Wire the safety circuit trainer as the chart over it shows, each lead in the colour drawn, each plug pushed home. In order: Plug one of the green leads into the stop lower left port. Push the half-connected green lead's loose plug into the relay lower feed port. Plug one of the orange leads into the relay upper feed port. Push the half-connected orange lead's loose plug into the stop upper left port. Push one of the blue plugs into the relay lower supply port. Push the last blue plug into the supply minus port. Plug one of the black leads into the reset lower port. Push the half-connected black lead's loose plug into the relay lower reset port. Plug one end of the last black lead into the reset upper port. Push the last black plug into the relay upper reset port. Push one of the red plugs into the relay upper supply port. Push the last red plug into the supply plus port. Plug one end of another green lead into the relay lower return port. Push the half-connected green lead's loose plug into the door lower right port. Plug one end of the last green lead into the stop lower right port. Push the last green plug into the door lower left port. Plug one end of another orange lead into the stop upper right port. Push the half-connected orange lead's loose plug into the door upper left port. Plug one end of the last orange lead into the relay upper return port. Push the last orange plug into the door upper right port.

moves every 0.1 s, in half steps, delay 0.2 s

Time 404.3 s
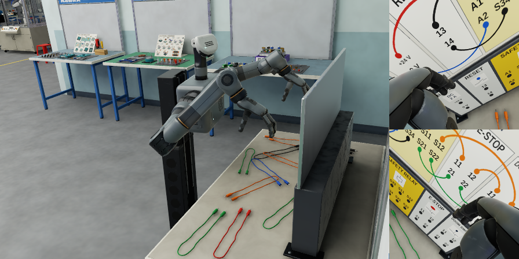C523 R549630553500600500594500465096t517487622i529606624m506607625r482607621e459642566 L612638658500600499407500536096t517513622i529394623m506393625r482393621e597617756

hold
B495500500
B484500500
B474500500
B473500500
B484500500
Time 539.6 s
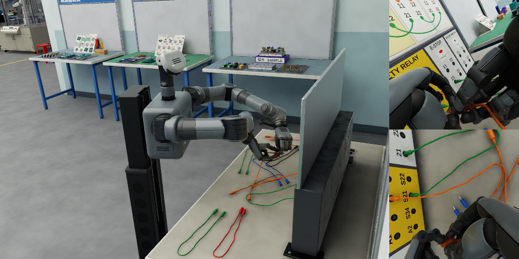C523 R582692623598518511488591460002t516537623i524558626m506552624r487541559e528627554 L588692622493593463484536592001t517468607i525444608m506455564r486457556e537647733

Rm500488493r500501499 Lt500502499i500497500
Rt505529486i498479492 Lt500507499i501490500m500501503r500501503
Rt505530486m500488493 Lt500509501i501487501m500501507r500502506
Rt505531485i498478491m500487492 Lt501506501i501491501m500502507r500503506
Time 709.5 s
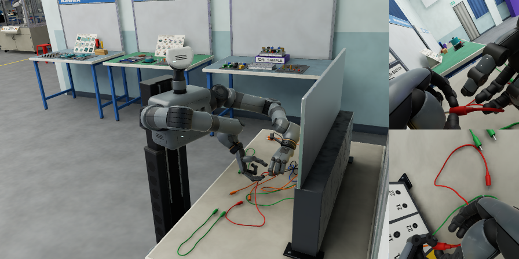C523 R558690581590518461470591471037t517520624i526573624m506574625r487540567e478615555 L569692573473593474541535584000t516467607i525445609m506455563r486457557e589659694

B500500516
Lt504491497 B500500527
L502500503 B500500536
B500500545
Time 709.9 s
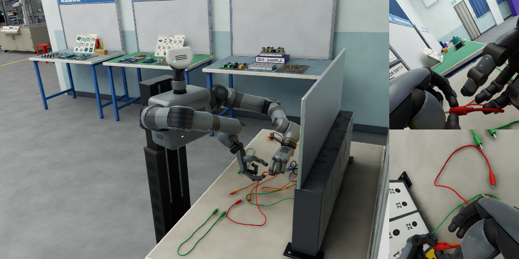C523 R559690582591518462470591470037t517520624i526573624m506574625r487540567e480615555 L570692574473593474540535585000t516467607i525445609m506455563r486457557e588659696

R501500502 B500500553
L500500503 B500500560
R500500503 B500500566
B500500572
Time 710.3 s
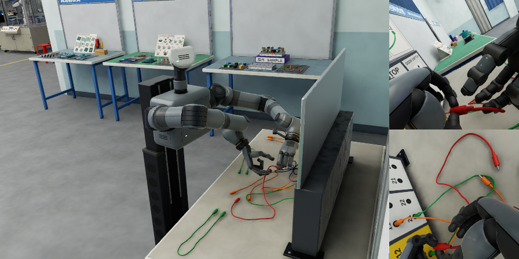C523 R568690593594518472473591467037t517520624i526573624m506574625r487540567e494615558 L580692587476593471530535589000t517467607i525445609m506455563r486457557e584659711

L501498502 B500500576
R501498502 L501498502500498500500 B500500580
B500500582
L498500501 B500500583
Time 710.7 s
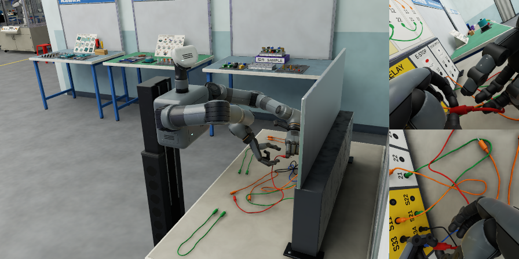C523 R581691615598518492480591462037t517520624i526573624m506574625r487540567e516615566 L594693612483593467512535593000t517467607i525445609m506455563r486457557e572659735

R498500501 B500500583
B500500582
B500500579
B500500575
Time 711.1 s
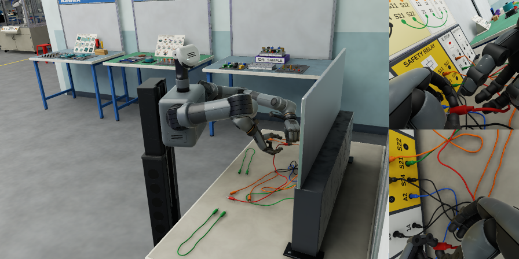C523 R591690649597518519491591459037t517520624i526573624m506574625r487540567e539615582 L604692649492593464486535593001t517467607i525445609m506455563r486457557e553659760

B500500571
B500500563
B500500556
R500500497 L499500496 B500500549
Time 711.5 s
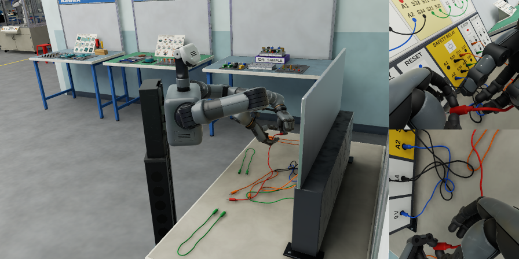C523 R592690678590518540501591458037t517520624i526573624m506574625r487540567e556615601 L605692681501593463466535587001t517467607i525445609m506455563r486457557e530659777

B500500541
R500500497 B500500531
B500500521
L500498497500502500500 B500500512
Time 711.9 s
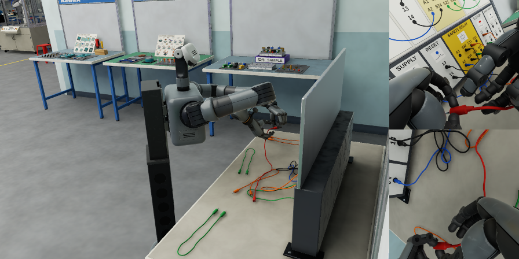C523 R589690697583518553507591458037t517520624i526573624m506574625r487540567e566615616 L601693702506593463453535581001t517467607i525445609m506455563r486457557e513659785

R499500496 L502498496
hold
hold
hold
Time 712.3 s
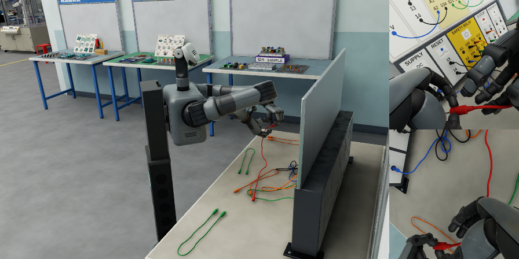C523 R588690702581518556509591459037t517520624i526573624m506573625r487540567e568615620 L600692707508593463450535579001t517467607i525445609m506455563r486457557e508659787

hold
hold
hold
R512504508502504496500t500504500i500497500m500496500
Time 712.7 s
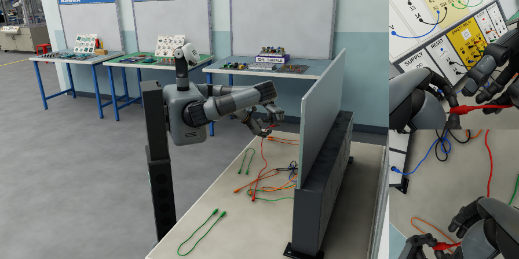C523 R588691701581518556509591459037t517520624i526573624m506573625r487540567e568615620 L600692707508593464450535579001t517467607i525445609m506455563r486457557e508659787

R524510517501508492500t500506500i500496500m500495500
R530512522503508490500i500496500m500495500
R527510522503508490500t500504500i500496500m500496500
R517506512i500499500m500499499r500500499
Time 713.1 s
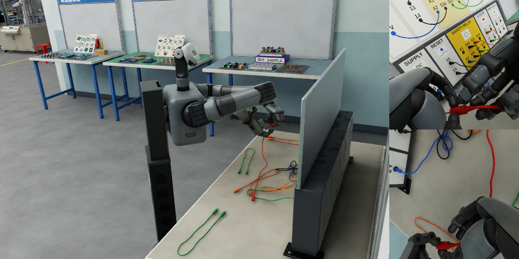C523 R591692703583514553511590459029t517524624i526570624m506570625r487540567e568616622 L600692707508593464450535579001t517467607i525445609m506455563r486457557e508659787

Rt501507499i500498500m500496499r500500498
Rt500501500i500501500m500499500r500500499
Rt500505499i500498500m500497500
Rt500499500i500500501m500500501r500500501
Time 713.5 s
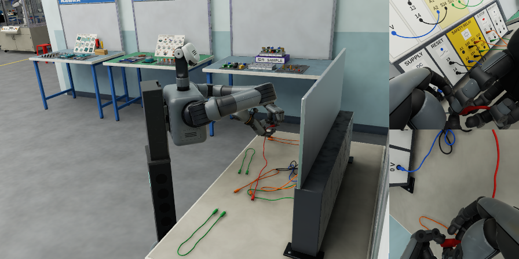C523 R594693706585511551513590459021t517529623i525567624m506566624r487540566e568619626 L600692707507593464450535579001t517467607i525445609m506455563r486457557e508659787

Rt500503500i500496500m500496500
Rt500503500i500495500m500496500
Ri499494500m500495500
Rt500503500i500495500m500495500
